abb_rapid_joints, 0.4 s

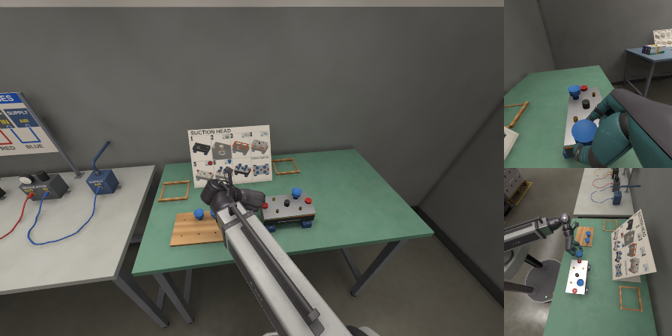R joints -28 92 33 -54 -97 150, 597 88 1000, 63 -24 -74, -36 -93 0, 17, tips 15 22 122, 15 73 123, 7 36 84, -8 31 76, -18 32 69. Torso joints 622. Base. Camera 39 164 1612, 77 -7 -63, -9 -100 0
MoveAbsJ [-28.2,91.9,33.4,-53.5,-97.3,149.8], vmax, fine, tool0;
g_MoveTo 17.0;
Set_thumb [14.8,22.2,122.4];
Set_index [15.0,72.6,123.2];
Set_middle [6.6,35.7,84.2];
Set_ring [-8.2,31.2,76.2];
Set_little [-17.8,32.2,68.6];
Set_torso [621.6];
Set_base [0.0,0.0,0.0];

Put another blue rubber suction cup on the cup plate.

MoveAbsJ [-20.8,91.5,44.2,-53.8,-95.1,148.9], vmax, fine, tool0;
g_MoveTo 2.0;
Set_thumb [14.9,25.1,122.0];
Set_index [15.3,70.7,123.3];
Set_middle [6.6,35.6,84.1];
Set_ring [-8.2,31.0,75.8];
Set_little [-17.1,32.3,68.9];
